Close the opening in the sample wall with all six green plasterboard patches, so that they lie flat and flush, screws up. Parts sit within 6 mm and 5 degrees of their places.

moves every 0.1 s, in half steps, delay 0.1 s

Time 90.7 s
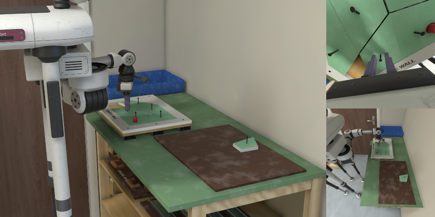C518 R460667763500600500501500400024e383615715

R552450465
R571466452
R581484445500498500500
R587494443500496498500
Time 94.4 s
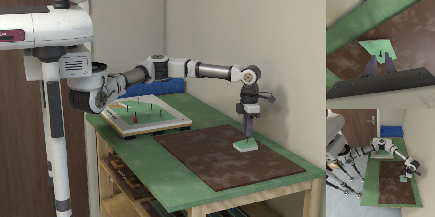C518 R580668681500600500517500402024e494609710

R500524500
R500516498
hold
R500502500
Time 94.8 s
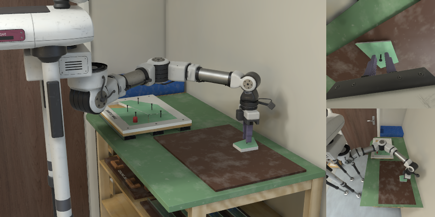C518 R580674681500600501518501402024e495612711

R500500500500500500476
hold
hold
hold
hold
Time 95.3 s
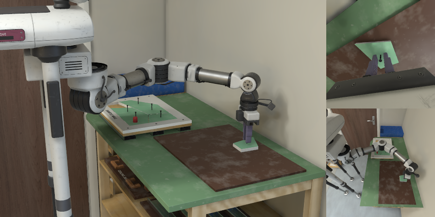C518 R580674681500600501518501402011e495612711

hold
hold
hold
R500480500
R500458502
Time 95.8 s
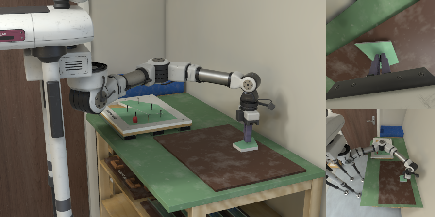C518 R580674681500600501518501402006e495612711

R492432508e490474505
R479420517
R456432537500504500500
R433452552498510500500
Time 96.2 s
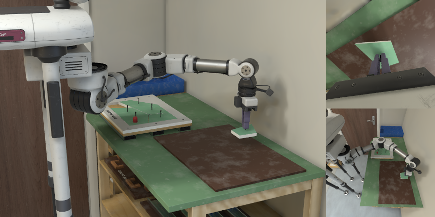C518 R577659683500600501517501401006e492606712

R422474563498518500500
R418490567500526502500
R416498567500530502500
R416500567500532502500
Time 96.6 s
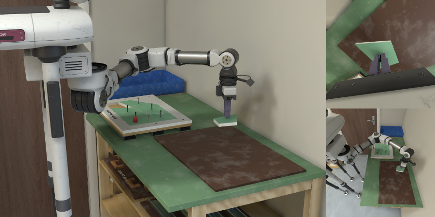C518 R560654697501600501501501400006e475603722

R416500567500532502500
R416500567500534502500
R416500567500534502500
R416500569498532502500e411514515
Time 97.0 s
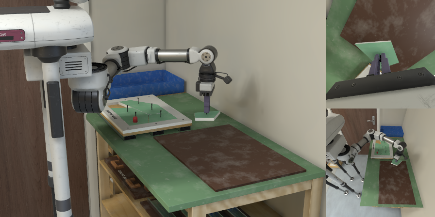C518 R541654712500600501476501403006e455603729

R416500569498532502500e413520511
R416500567500532502500
R416500565500534500500
R416498567500534500500
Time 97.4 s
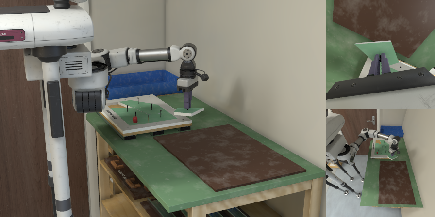C518 R523654727500600500453500412006e435607731

R416498567500532502500
R416500567500532502500
R416500567500534502500
R416500567500534502500
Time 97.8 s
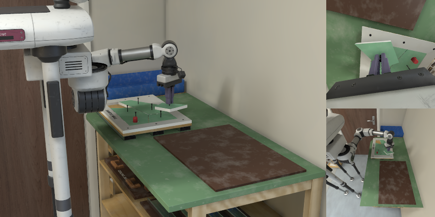C518 R504654742500600500432500426006e417609729

R416500567500532502500
R416500567500532500500
R416500567500534500500
R416500567500534502500
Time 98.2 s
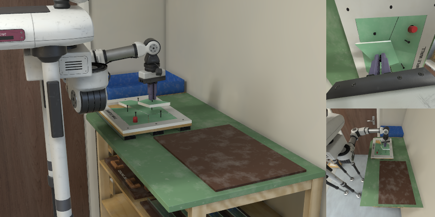C518 R486654756501600500416500446006e403611725

R416500567500532502500
R416500567500532502500e467484482
R416500567500528502500e467480480
R416500565500524500500
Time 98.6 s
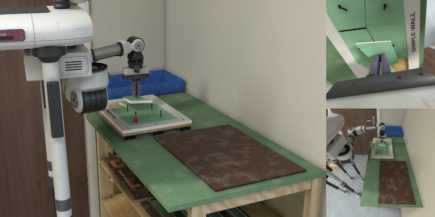C518 R467654771500600499405500468006e394610721

R418508565500516500500
R425516560500508502500
R443526545
R462532530
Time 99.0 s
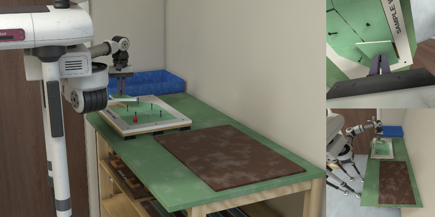C518 R450657785500600499403500477006e390610719

R481530515
R492522506
R498514502
R500508500
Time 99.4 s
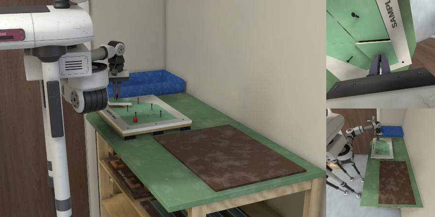C518 R446663788499600500403499477006e389613718

hold
hold
R502500500
hold
R500500500
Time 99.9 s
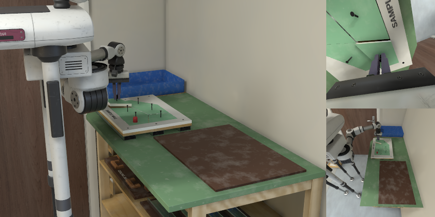C518 R446663788499600500403499477006e389613718

hold
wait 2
R500502500500502496500
R500504498500504494500
R500506498
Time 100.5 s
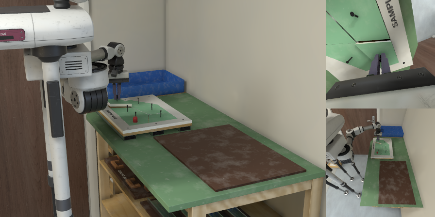C518 R446664788501600500402501478006e389614718

R500508500500500498500
R500512500
R500514500
R500512500
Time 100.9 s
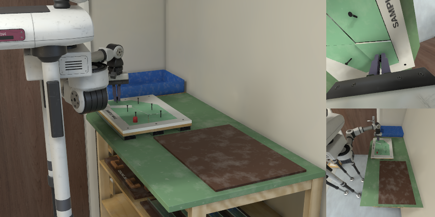C518 R446666788503600499402502479006e388615718

R500510500
R500508500
R500506500
R500504500
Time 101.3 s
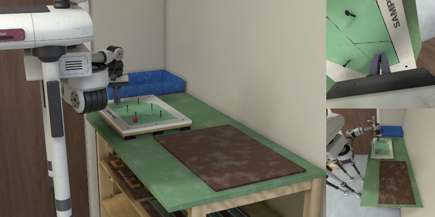C518 R446668788503600499402502479006e388616718

hold
hold
R500502500500500500518
hold
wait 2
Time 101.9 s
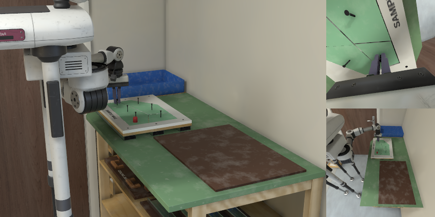C518 R446668788503600500402503479012e388617718

hold
hold
R500486500
R500464500
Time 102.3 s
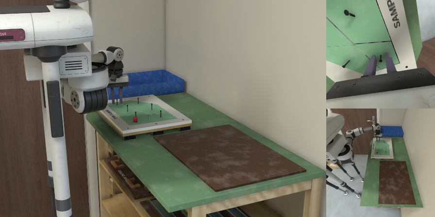C518 R446668788503600500402503479024e388617718

R500440498500500500503
R498416494
R497406480500500500520
R496408460
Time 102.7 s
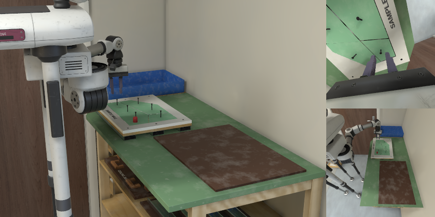C518 R446653787503600500402503479034e388610717

R497420446500500500516e474450473
R496434438e470452468
R497456450e479480479
R499480476e492514496
